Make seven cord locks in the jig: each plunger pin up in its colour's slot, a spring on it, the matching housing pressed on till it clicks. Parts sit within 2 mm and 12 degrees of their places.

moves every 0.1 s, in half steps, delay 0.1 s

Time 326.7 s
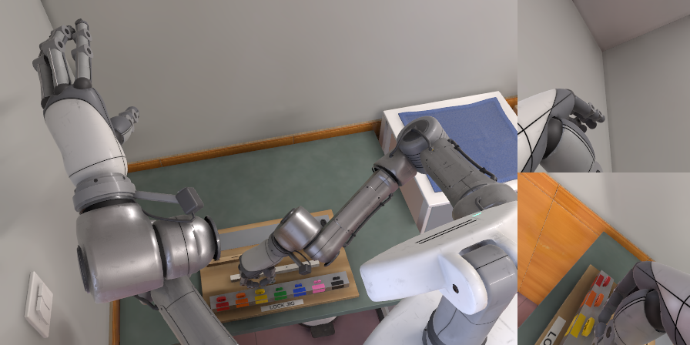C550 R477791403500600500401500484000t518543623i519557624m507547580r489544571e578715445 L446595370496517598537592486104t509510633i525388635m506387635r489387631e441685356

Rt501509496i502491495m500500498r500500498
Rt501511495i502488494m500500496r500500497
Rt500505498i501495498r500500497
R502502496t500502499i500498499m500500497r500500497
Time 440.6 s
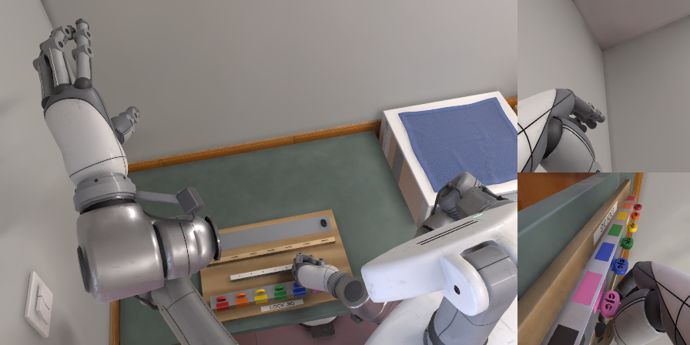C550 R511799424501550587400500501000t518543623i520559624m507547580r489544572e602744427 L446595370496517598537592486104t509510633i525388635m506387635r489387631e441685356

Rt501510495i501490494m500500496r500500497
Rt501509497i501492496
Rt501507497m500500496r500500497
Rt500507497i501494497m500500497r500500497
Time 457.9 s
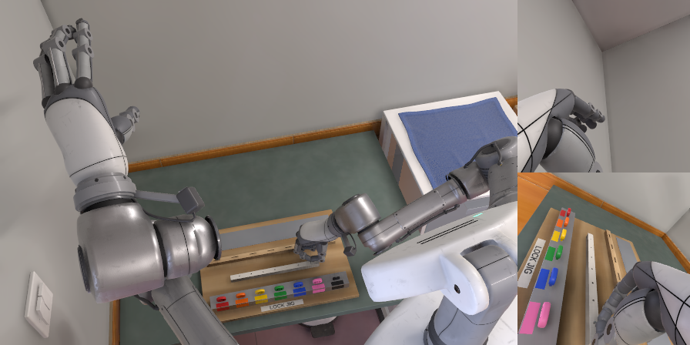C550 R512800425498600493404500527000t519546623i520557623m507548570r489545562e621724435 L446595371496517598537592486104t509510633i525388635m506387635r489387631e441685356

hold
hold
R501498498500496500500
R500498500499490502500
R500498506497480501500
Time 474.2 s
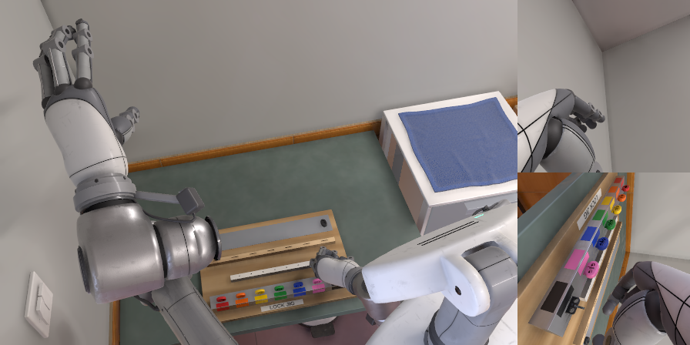C550 R526791424523564573404502529016t516528622i518573624m507547580r489544571e617754413 L446595370496517598537592486104t509510633i525388635m506387635r489387631e441685356

R493490581449568529500e476510496
R495490582453568535500e481512492
R499490582460566540500e487514488
R501494582467566545500e492518482
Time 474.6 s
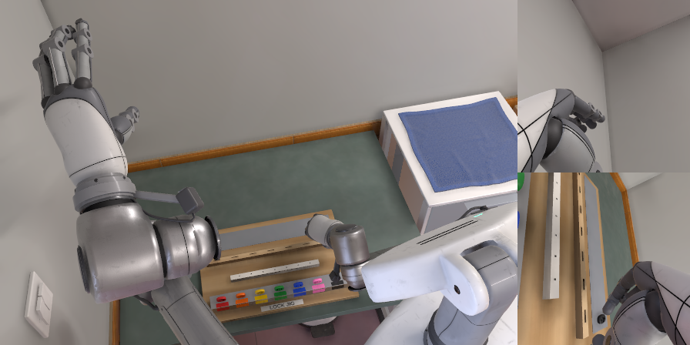C550 R524791440531590529429502570016t516528622i518573624m507547580r489544571e614756411 L446595370496517598537592486104t509510633i525388635m506387635r489387631e441685356

R502496579472566547500e492520477
R502500568480558544500
R504508554489546537500
R502520531497528523500
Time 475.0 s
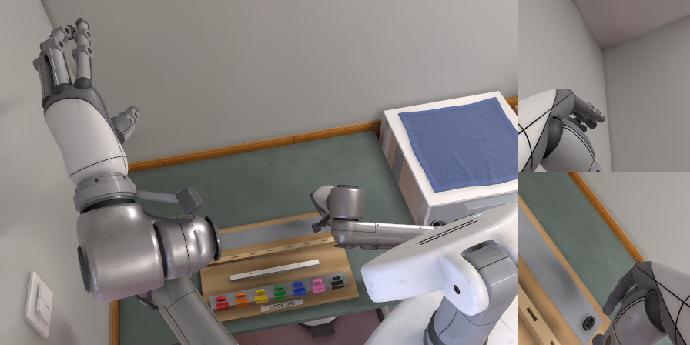C550 R524791454508600501464501593016t516528622i518573624m507547580r489544571e613760406 L446595371496517598537592486104t509510633i525388635m506387635r489387631e441685356

R502530512500514511500
R499524502
R500516500
hold
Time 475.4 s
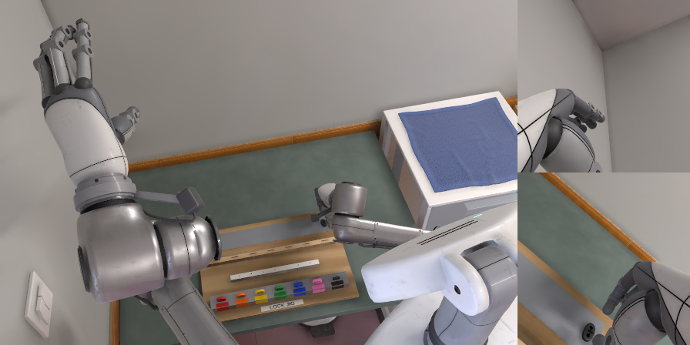C550 R523797457500600500473500596016t516528622i518573624m507547580r489544571e613762403 L446595370496517598537592486104t509510633i525388635m506387635r489387631e441685356

hold
hold
R500502496
R500506496
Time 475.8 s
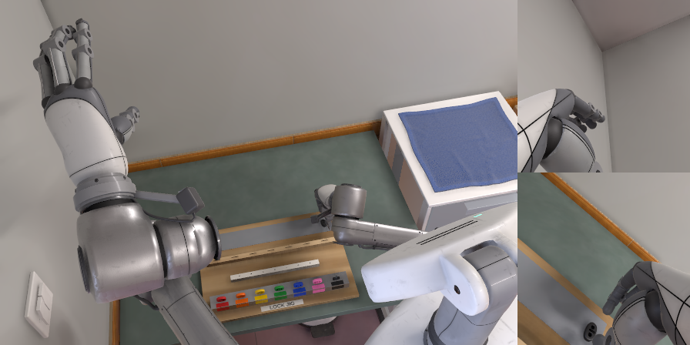C550 R523797457500600500473500596016t516528622i518573624m507547580r489544571e613762402 L446595370496517598537592486104t509510633i525388635m506387635r489387631e441685356

R498512495
R497516497
R497514497
R499510497
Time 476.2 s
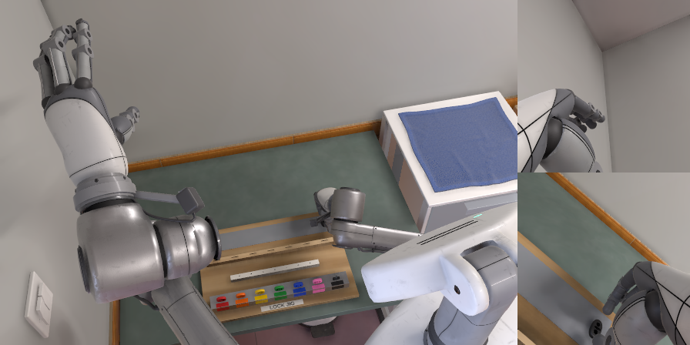C550 R523801456500600500473500596016t516528622i518573624m507547580r489544571e612763401 L446595370496517598537592486104t509510633i525388635m506387635r489387631e441685356

R499508497
R501506498
R501504498
R501504498
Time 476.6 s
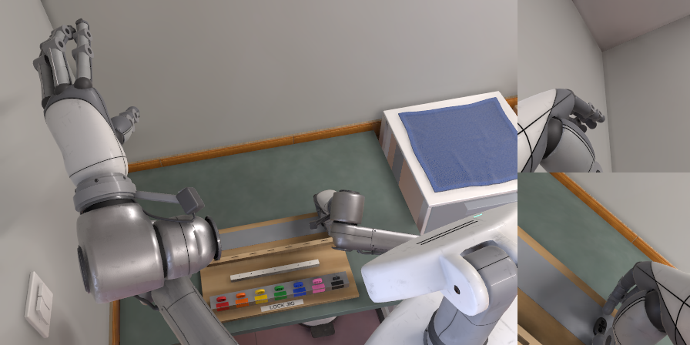C550 R523803456500600500473500596016t516528622i518573624m507547580r489544571e612764401 L446595370496517598537592486104t509510633i525388635m506387635r489387631e441685356

R499502497
R499500497t500502500i500498500
Rt501505500i501494500
hold
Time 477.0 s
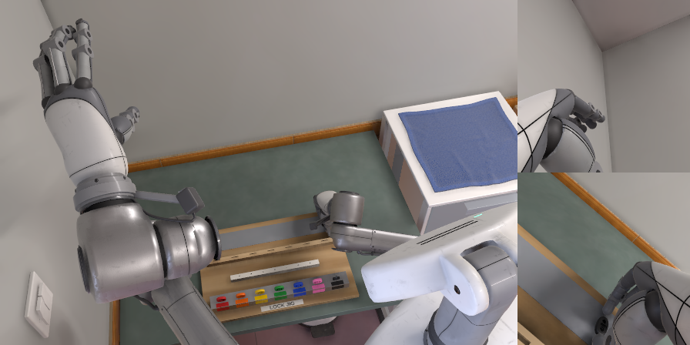C550 R523803456500600500473500596013t516530622i518571624m507547580r489544571e612764400 L446595370496517598537592486104t509510633i525388635m506387635r489387631e441685356

R501498498t501505500i501494500
Rt501505500i501494500
Rt500501500i500499499
Rt500503499i500496498m500500499r500500499
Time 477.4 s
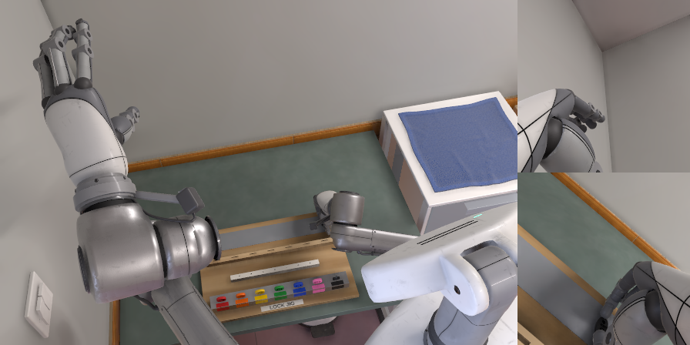C550 R523803456500600500473500596008t517533623i519567625m507547580r489544571e612764400 L446595370496517598537592486104t509510633i525388635m506387635r489387631e441685356

Rt500505498i500495497m500500496r500500497
Rt500505498
Rm500500496r500500497
R501496498m500500497r500500497
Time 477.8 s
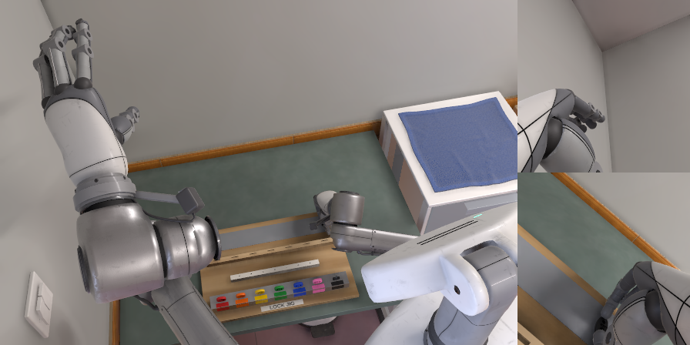C550 R523803456500600500473500596008t517533622i518566624m507547576r489544568e612764400 L446595370496517598537592486104t509510633i525388635m506387635r489387631e441685356

R501494498m500500497r500500497
R501492498t500506499m500500497r500500497
R499490497
R499486497t500504499i500497499m500501498r500501498
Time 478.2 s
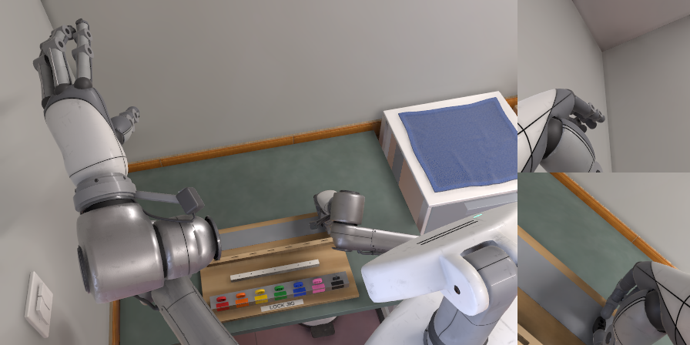C550 R523802456500600500473500596007t517534622i518566623m507547573r489544565e612764401 L446595370496517598537592486104t509510633i525388635m506387635r489387631e441685356

R499478497t500503499
R502474496500496500500t500503499m500501500r500501500e503490514
R500476494500482500500t500503499m500500501r500500501e518482520
R497484490500466500500t500503499e531474525
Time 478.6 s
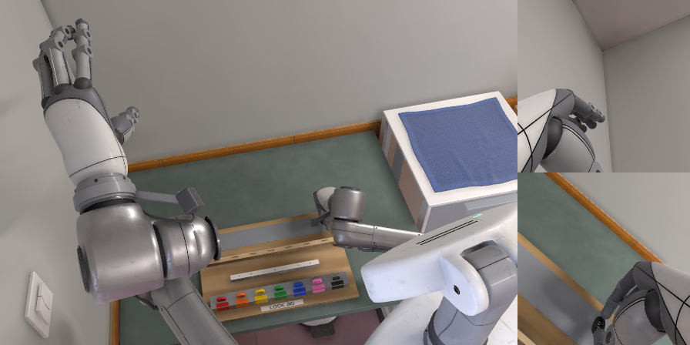C550 R523798456500600500468500595007t517534622i518566624m507548572r489545564e614762403 L446595370496517598537592486104t509510633i525388635m506387635r489387631e441685356

R495492485500444500500e547460534
R493496480500426500500e559444546
R494498478500416500500t500503499m500500501
R494496478499412502500t500504499i501496499
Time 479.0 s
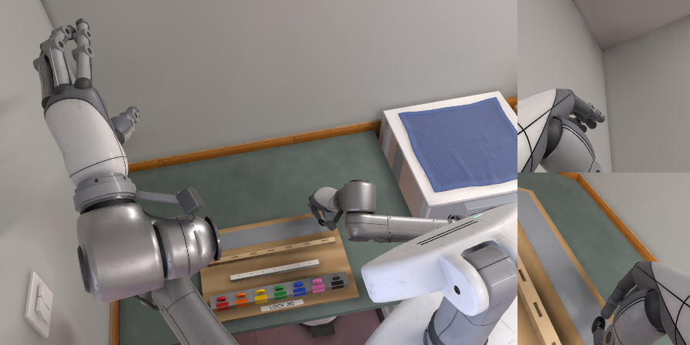C550 R521797453501600501427500569007t517534622i518566624m507547573r489545565e625751412 L446595370496517598537592486104t509510633i525388635m506387635r489387631e441685356

R492496477497410501500t500505499m500500499r500501499
R491496479497410501500t500505498i501495498
R493498480497412501500t500506498m500501497r500501498
R493498480497412501500t500506498i501494498
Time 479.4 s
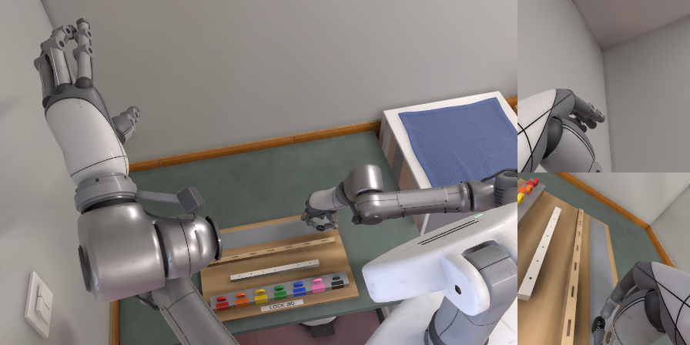C550 R520797449501600501401501511007t517534622i519566624m507548571r489546563e629731427 L446595371496517598537592486104t509510633i525388635m506387635r489387631e441685356

R493496480497412501500t500506498e454414570
R493496480497412501500e441440556
R490494477497412501500e431470541
R490494477498410499500
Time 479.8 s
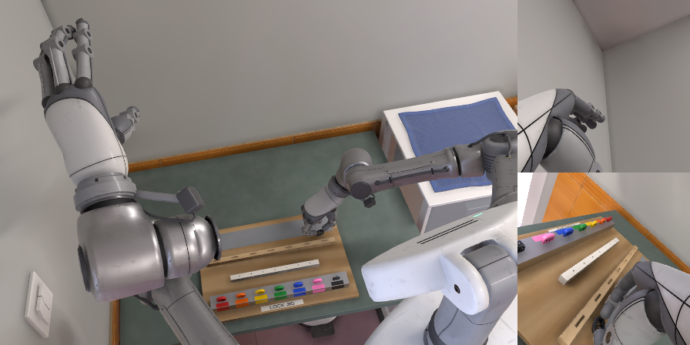C550 R518798445500600501413501451007t517534622i519566624m507548570r489546562e619718438 L446595371496517598537592486104t509510633i525388635m506387635r489387631e441685356

R490494477498410499500
R490496477498412499500
R489498478498418499500
R490498481499428497500
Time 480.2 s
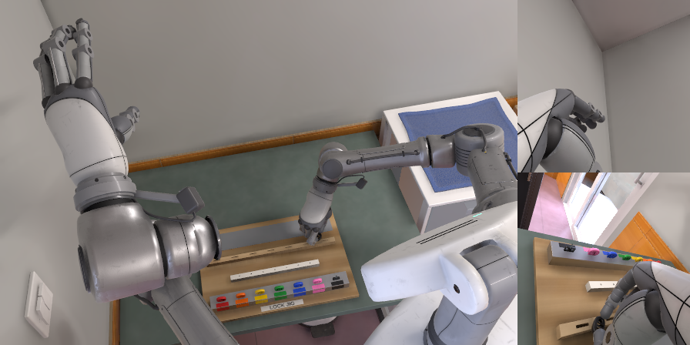C550 R516797441499600501458500409007t517534622i519566624m507548570r489546562e603719442 L446595371496517598537592486104t509510633i525388635m506387635r489387631e441685356

R495496485499452497500
R497496490501472498500t500505498r500500499
hold
Rt500504499i501496498r499500500
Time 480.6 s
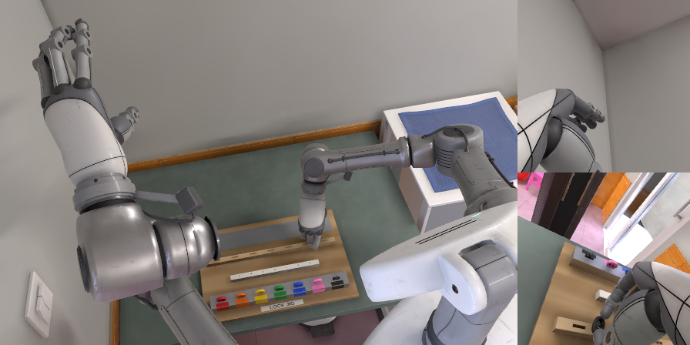C550 R516797439499600500482500402007t517534622i519566624m507548570r489546562e597719443 L446595370496517598537592486104t509510633i525388635m506387635r489387631e441685356

Rt500503499i500496498m500499501r500499502
Rt500503499m500499502
R499498497t500504499m500499503r500499502
R496502498t500504499
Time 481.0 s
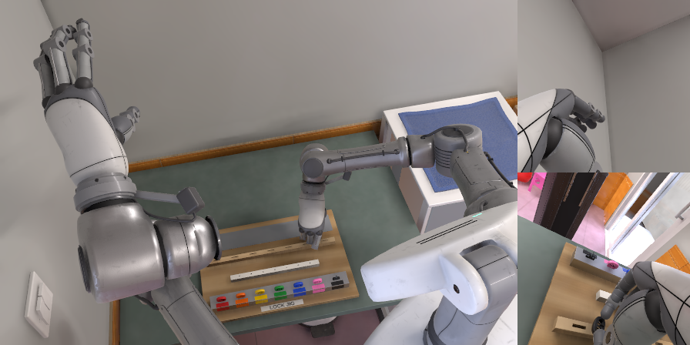C550 R516797439500600500482500402007t517534622i518566624m507547572r489545564e596719443 L446595371496517598537592486104t509510633i525388635m506387635r489387631e441685356

R494504500
R494506498
R496506498
R499506497
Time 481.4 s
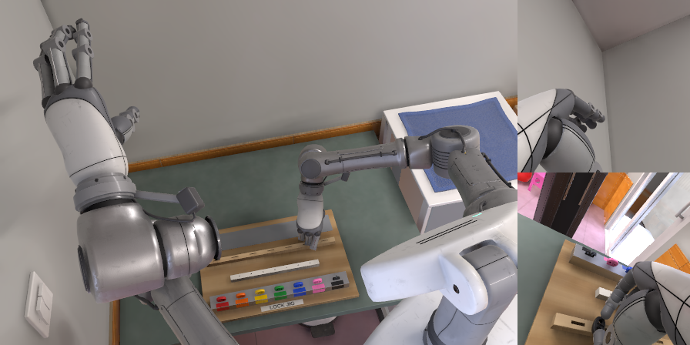C550 R515799439500600500482500402007t517534622i518566624m507547573r489545564e595720443 L446595371496517598537592486104t509510633i525388635m506387635r489387631e441685356

hold
R502502496
Rt500503499i501497499r500500501
Rt500501500i500499500
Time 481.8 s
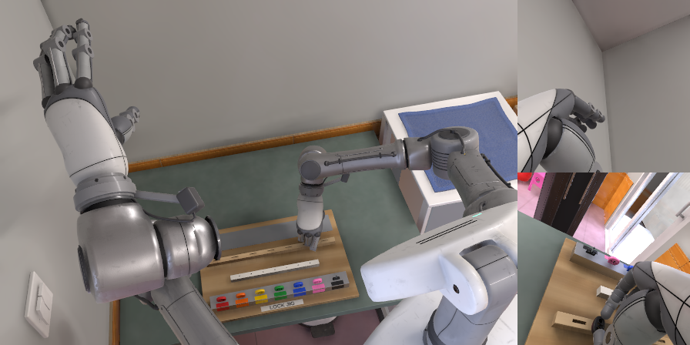C550 R515799439500600501482500402007t517534622i518566624m507547573r489544564e595721443 L446595370496517598537592486104t509510633i525388635m506387635r489387631e441685356

Rt500499500i500501500r500500499
Rr500500499
Rt500499500i500502500
R499498497t500498500
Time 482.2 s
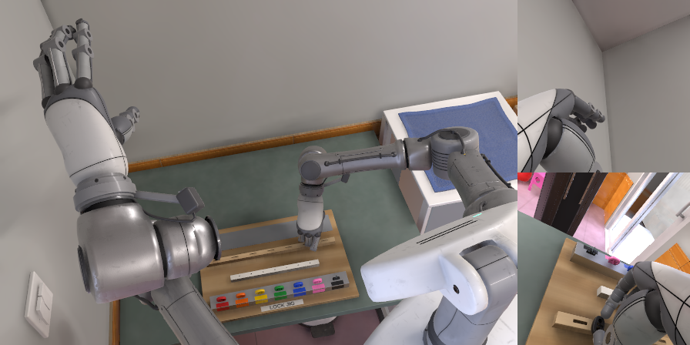C550 R515800439500600500482500402008t517533622i518567624m507547573r489544564e595721443 L446595371496517598537592486104t509510633i525388635m506387635r489387631e441685356

Rt499496500i499504500m500500502r500500502
Rt499494500i499507500m500500504r500499505
Rm500500505r500499506
Rm500500505
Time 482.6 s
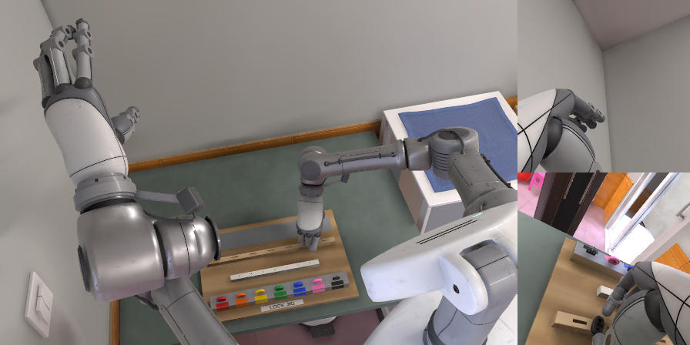C550 R515800439500600500482500402017t516528622i517573624m507547577r489544568e595721443 L446595371496517598537592486104t509510633i525388635m506387635r489387631e441685356

Rt500499500r500500503
R501494498
R501488498
R499480497498504499500
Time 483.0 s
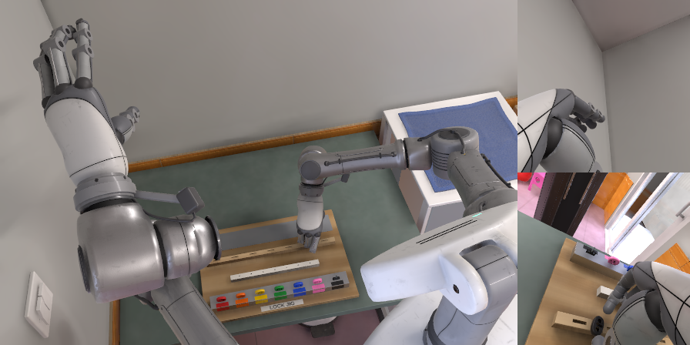C550 R515798439500600500481500402018t516527622i517575624m507547580r489544571e595720443 L446595371496517598537592486104t509510633i525388635m506387635r489387631e441685356

R500478496499512497500
R501484498499538493500e516492502
R501494498496564488500e533492498
R500498500491586485500
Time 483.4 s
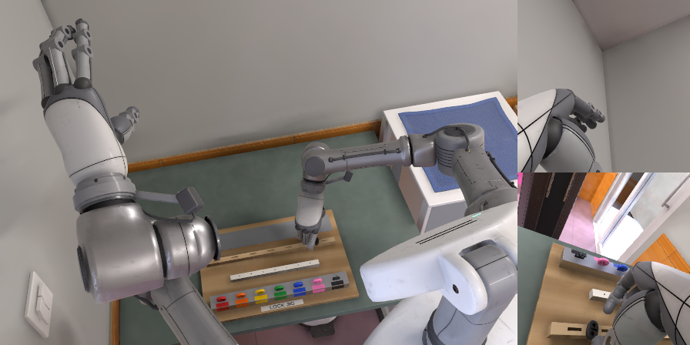C550 R515796439506600497451501413018t516527622i517575624m507547580r489544571e600718443 L446595370496517598537592486104t509510633i525388635m506387635r489387631e441685356

R502500501487600484500
R504498502484606487500
R506498502482606491500
R506500502481606494500
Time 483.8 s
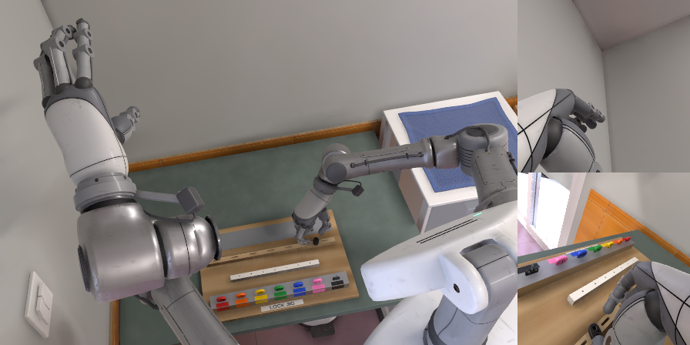C550 R515796440509598481408501462018t516527622i517575624m507547580r489544571e613718440 L446595371496517598537592486104t509510633i525388635m506387635r489387631e441685356

R506500500481606499500
R508500497480608502500
R509500495480606507500
R507502492482606512500e566630380
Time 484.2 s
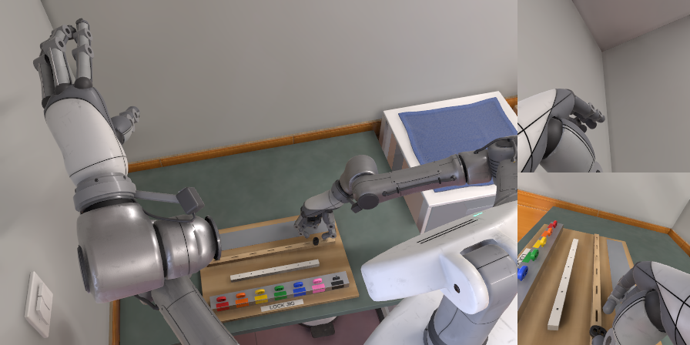C550 R516796439488594467407501536018t516527622i517575624m507547580r489544571e629726430 L446595371496517598537592486104t509510633i525388635m506387635r489387631e441685356

R507502492485606515500e541660346
R511502494486608518500
R511502494490608520500
R510504491494606519500
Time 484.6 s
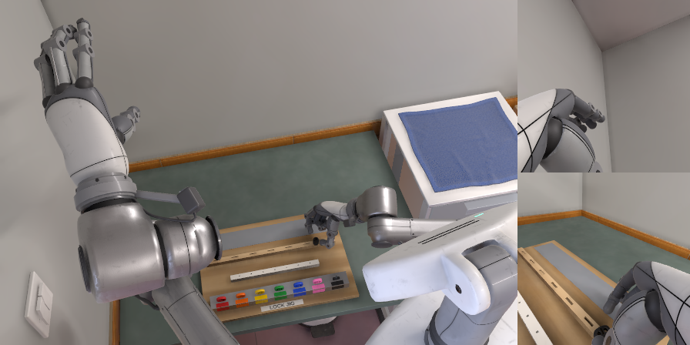C550 R516795439455587479457500590018t516527622i517575624m507547580r489544571e633758395 L446595370496517598537592486104t509510633i525388635m506387635r489387631e441685356

R508506490498600516500e405614305
R506512490499578513500e410572351
R503520493501550509500e432540401
R502520496502526505500
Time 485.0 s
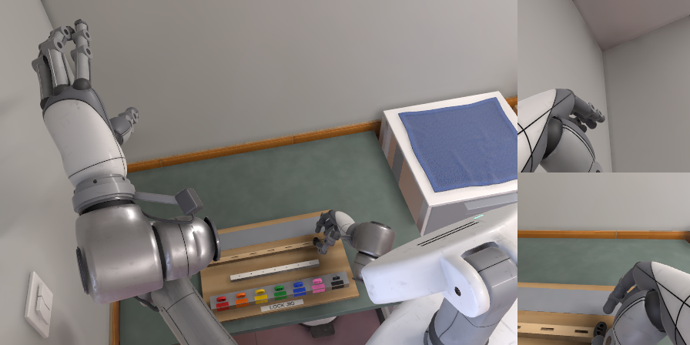C550 R517797439442581506511501599018t516527622i517575624m507547580r489544571e617775364 L446595370496517598537592486104t509510633i525388635m506387635r489387631e441685356

R501516498
hold
hold
R502498496
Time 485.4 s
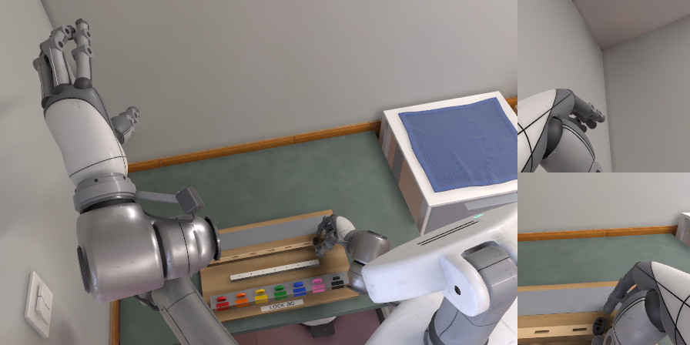C550 R517800439442581509515500599018t516527622i517575624m507547580r489544571e615776360 L446595370496517598537592486104t509510633i525388635m506387635r489387631e441685356

hold
hold
hold
R500502500500502500500
R500504500500504500500
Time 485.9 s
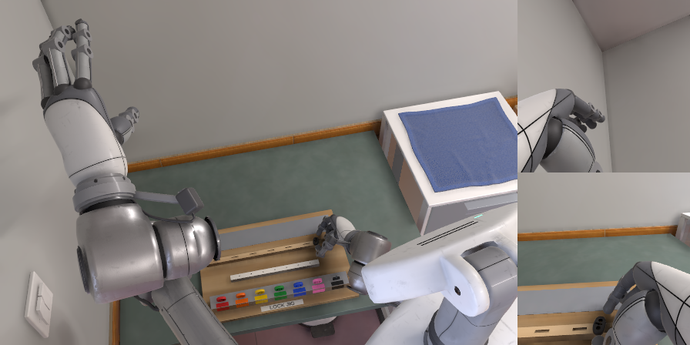C550 R517800439442581509516500599018t516527622i517575624m507547580r489544571e615776360 L446595370496517598537592486104t509510633i525388635m506387635r489387631e441685356

R498504499500504500500
R498504499501504498500
R497504501
R496504500500502500500
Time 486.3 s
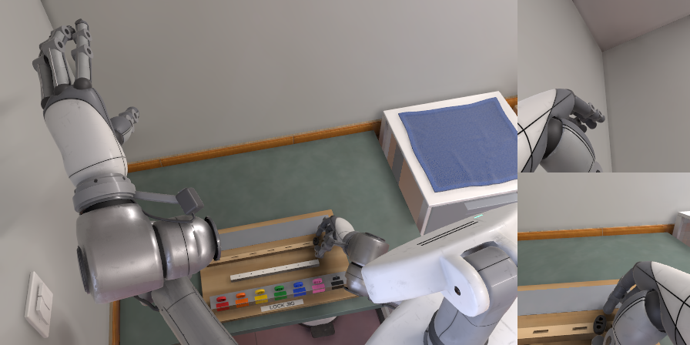C550 R517801439443581511518500598018t516527622i517575624m507547580r489544571e613776359 L446595370496517598537592486104t509510633i525388635m506387635r489387631e441685356

R496504498
Rt500502500i500498500
R499500497t501505500i501495500
Ri501495500
